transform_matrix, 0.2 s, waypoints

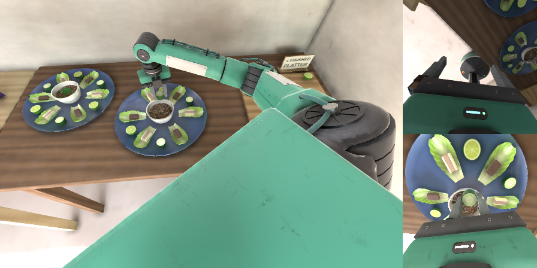R 627 -258 94, 0 0 -100, -34 -94 0, 34. L 609 203 350, 0 0 -100, 0 -100 0, 110. Head -40 58. Camera 109 -45 642, 40 -34 -85, -64 -77 0
right matrix: 0.941 -0.338 -0.003 0.627 -0.338 -0.941 0.003 -0.258 -0.003 -0.002 -1.000 0.094; gripper: 0.034
left matrix: 1.000 0.000 -0.002 0.609 0.000 -1.000 0.001 0.203 -0.002 -0.001 -1.000 0.350; gripper: 0.110
head: -0.700 1.011

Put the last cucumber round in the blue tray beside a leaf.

right matrix: 0.941 -0.338 0.005 0.676 -0.338 -0.941 0.004 -0.208 0.003 -0.006 -1.000 0.093; gripper: 0.033
left matrix: 1.000 0.001 -0.002 0.609 0.001 -1.000 0.000 0.203 -0.002 0.000 -1.000 0.350
